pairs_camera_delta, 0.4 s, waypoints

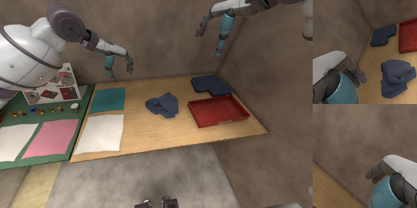R 213 -253 440, -8 45 89, -34 -85 40, 119, tips 21 -14 152, 30 130 154, 6 130 155. L -173 -152 534, 0 64 77, -69 55 -47, 70, tips 21 -13 153, 30 -103 155, 6 -103 154. Base. Camera 696, 0 -64 -77

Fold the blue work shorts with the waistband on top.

R: position x=+56 y=+78 z=+34 rotation rx=+10.0 ry=-15.3 rz=-6.7 thumb thumb_x=+0 thumb_y=+0 thumb_z=+0 index index_x=+0 index_y=+0 index_z=+0 middle middle_x=+0 middle_y=+0 middle_z=+0 | L: position x=+97 y=+52 z=+115 rotation rx=+0.3 ry=+11.9 rz=+14.0 grip=+1 thumb thumb_x=+0 thumb_y=+0 thumb_z=+0 index index_x=+0 index_y=+0 index_z=+0 middle middle_x=+0 middle_y=+0 middle_z=+0 | base forward=+0 left=+0 turn_left=+0.0
